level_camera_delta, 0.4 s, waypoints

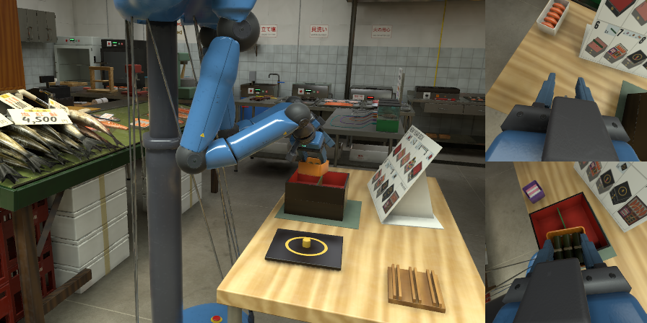R 242 327 1323, 36 71 61, 86 0 -51, 55. L 379 358 1730, 72 69 -4, -6 0 -100, 42. Base. Camera 1345, 1 25 97, 100 -2 0

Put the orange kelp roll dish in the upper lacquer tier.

R474516534501477500503 L500500500 B500500500
